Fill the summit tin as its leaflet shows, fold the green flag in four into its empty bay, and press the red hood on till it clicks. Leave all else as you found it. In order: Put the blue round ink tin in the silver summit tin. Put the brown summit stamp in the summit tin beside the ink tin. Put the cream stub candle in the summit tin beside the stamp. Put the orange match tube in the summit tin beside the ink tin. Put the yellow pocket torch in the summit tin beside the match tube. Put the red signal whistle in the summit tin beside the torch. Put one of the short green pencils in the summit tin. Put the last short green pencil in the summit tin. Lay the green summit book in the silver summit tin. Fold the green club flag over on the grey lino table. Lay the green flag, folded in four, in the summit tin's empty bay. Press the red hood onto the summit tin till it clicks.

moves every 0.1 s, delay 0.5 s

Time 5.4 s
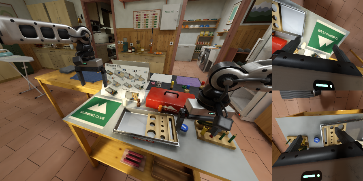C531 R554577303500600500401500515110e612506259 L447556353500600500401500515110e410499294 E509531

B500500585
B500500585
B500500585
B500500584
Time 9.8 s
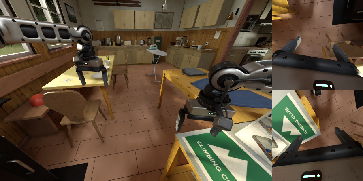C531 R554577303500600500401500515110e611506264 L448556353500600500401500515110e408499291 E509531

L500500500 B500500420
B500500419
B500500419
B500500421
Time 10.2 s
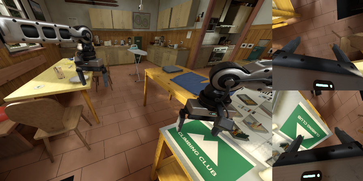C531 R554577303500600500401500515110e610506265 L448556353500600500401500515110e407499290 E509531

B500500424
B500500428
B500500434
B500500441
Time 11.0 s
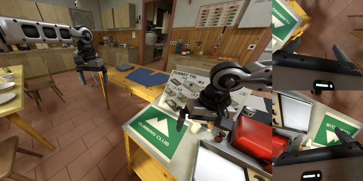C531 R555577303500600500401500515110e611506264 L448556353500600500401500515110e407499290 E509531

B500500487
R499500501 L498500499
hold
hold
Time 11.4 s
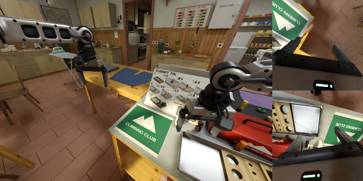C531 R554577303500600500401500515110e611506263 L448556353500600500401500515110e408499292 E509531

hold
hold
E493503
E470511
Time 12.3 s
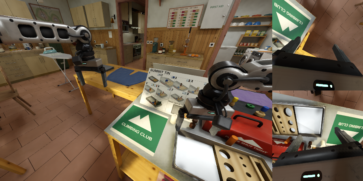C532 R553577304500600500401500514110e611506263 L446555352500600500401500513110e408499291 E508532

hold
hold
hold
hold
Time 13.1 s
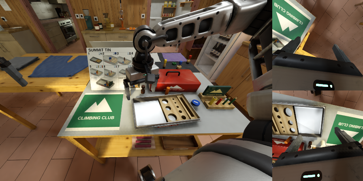C543 R505573322500600500409500459110e576502318 L388551306500600500409500459110e389495234 E476543

R517505504500508500477 L502510479e486512480
R527507505500513500500 L504515468e480521470
R533509507500516500500 L505519460e478528463
R535510507500518500500 L505521456e481527459
R536510508500519500500e534525486 L505521455
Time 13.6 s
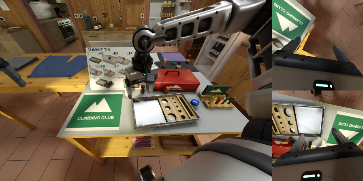C543 R505573322500600500408500460077e575502319 L388552305500600500409500459110e389495234 E476543

R537510508500518500500 L505521455
R537511508500518500500 L506522456
R536510508500518499500e529526480 L506521457
R537510508500518499500 L505520459
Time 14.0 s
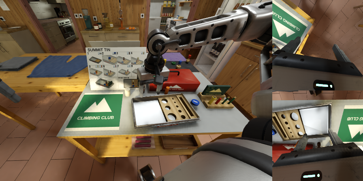C543 R517576325500600500402500479069e586505315 L390559291500600500409500459110e381503222 E476543

R537510509500519499500 L504516467
R536510508501519500500 L503511477
R536511508500518500500 L501506488
R537511508500518500500
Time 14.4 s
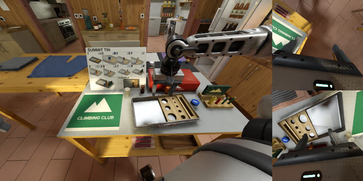C543 R533580328499600500400499506069e600516308 L392568272500600501409500459110e376513203 E476543

R537510509500518499500
R536509509500518499500
R536510509500518499500
R537510508500519500500
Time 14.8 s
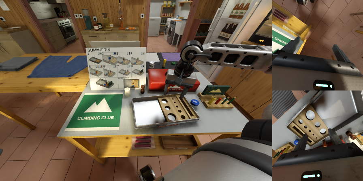C543 R549585332499600500406499533069e611527298 L394574259500600500409500459110e377525190 E476543

R537510508500518500500
R536510508501518500500
R532509508501518499500
R529509507500517499500
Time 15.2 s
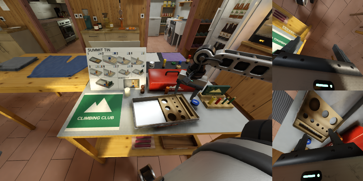C543 R565589335500600500418500557069e617534288 L394574259500600500409500459110e377526189 E476543

R524512505500513500500e501505494
R519516504500509500500e501505495
R512520503500505500500e500504498
R506521501
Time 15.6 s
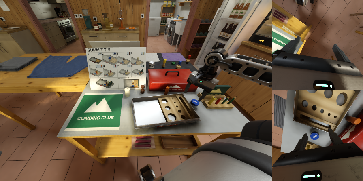C543 R580594339500600500437500578069e620539279 L394574259500600500409500459110e377525189 E476543

R502514501
hold
hold
hold
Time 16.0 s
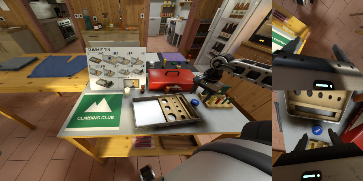C543 R590599341500600500451500587069e621540276 L394574259500600500409500459110e377525189 E476543

hold
R501508500
R501516500e500494503
R501519500e500494503
R500516500e499495505
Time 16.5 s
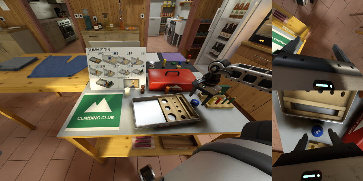C543 R591604341500600500452500588069e621541276 L394574259500600500409500459110e377525189 E476543

R500509500e500496502
hold
hold
R500500500500500500460
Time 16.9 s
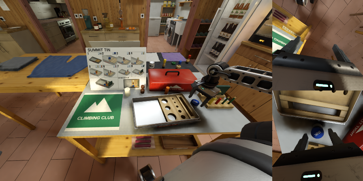C543 R591608341500600500452500588069e621539277 L394574259500600500409500459110e377525189 E476543

R500500500500500500460
R500500500500500500460
R500500500500500500460
R500500500500500500490
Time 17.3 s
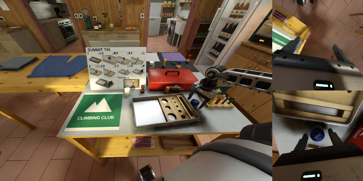C543 R591612341500600500452500588069e621538278 L394574259500600500409500459110e377525189 E476543

R500500500500500500490
R500500500500500500490
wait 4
R500487500
R499473499
R493464499
R486463498500498500500
R483472499500492500500
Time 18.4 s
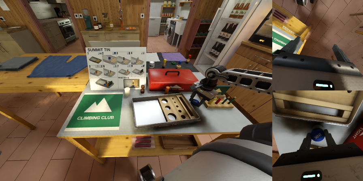C543 R591612341500600500452500588044e621538278 L394574259500600500409500459110e377525189 E476543

R483485498500485500500
R481493498500481500500
R477496497500481500500
R474498496500481500500
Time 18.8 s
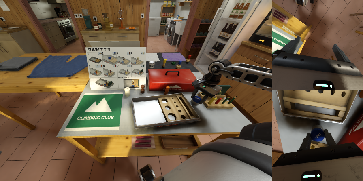C543 R590602341500600500452500588044e621538276 L394574259500600500409500459110e377525189 E476543

R473499495500481500500
R474500493500480500500
R475500490499480500500
R476500488500481500500
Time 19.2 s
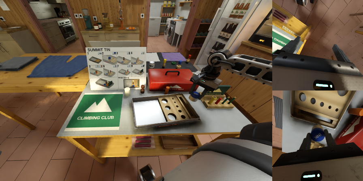C543 R582594340500600500436499577044e620537278 L394574259500600500409500459110e377525189 E476543

R476500486500481500500
R478500484500481500500
R480500481500481500500
R481500479500481500500
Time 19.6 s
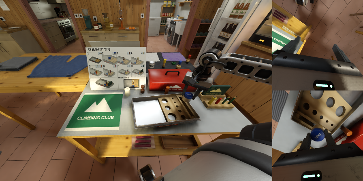C543 R571593338500600500417500556044e619535283 L394574259500600500409500459110e377525189 E476543

R482500479500481500500
R485501481499481500500
R488504484499482500500
R489509486500486501500
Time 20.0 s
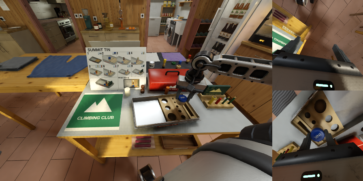C543 R561593332500600500405500530044e617533287 L394574259500600500409500459110e377525189 E476543

R490515487500491501500
R493520491
R496522496500499500500
R499515499
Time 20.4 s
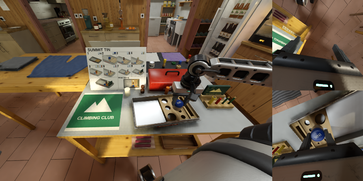C543 R554594323500600500400500502044e617533289 L394574259500600500409500459110e377525189 E476543

hold
R500500500
hold
hold
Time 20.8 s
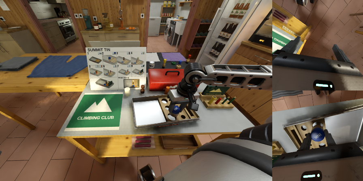C543 R550600318500600500401500487044e615533291 L394574259500600500409500459110e377525189 E476543

hold
R501503500
R501507500
R501509500
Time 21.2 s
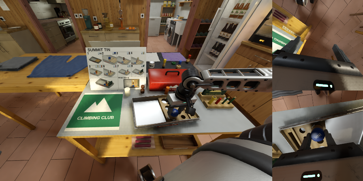C543 R549604318500600500401500487044e615533292 L394574259500600500409500459110e377525189 E476543

R500510500
R500512500
R500513500
R500509500
hold
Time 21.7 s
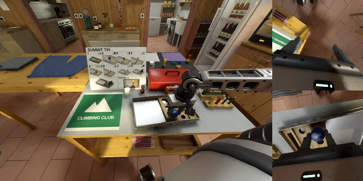C543 R549605318500600500401500487044e615533292 L394574259500600500409500459110e377525189 E476543

hold
R500500500500500500513
hold
hold
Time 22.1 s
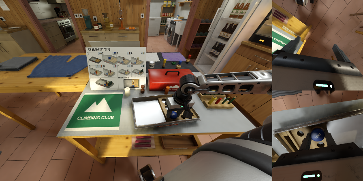C543 R549610318500600500401500487044e614533293 L394574259500600500409500459110e377525189 E476543

hold
R500498500
R500487500
R499475502
R492468512
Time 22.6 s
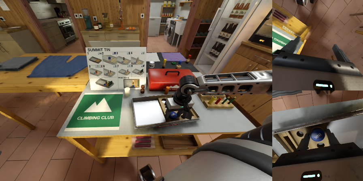C543 R549611318500600500401500487057e614534294 L394574259500600500409500459110e377525189 E476543

R483469524500500500493
R475478536
R470488542
R468493545e464487539
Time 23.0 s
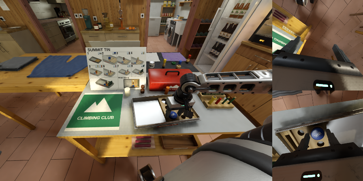C543 R549607318500600500401500487057e614533293 L394574259500600500409500459110e377525189 E476543

R468494546
R468493546
R468494545500500500500
R468494546
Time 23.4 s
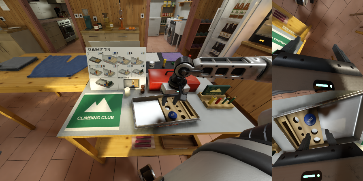C543 R541596330500600500401500487050e609531300 L394574259500600500409500459110e377525189 E476543

R469495545
R471498542
R476504536
R485514524
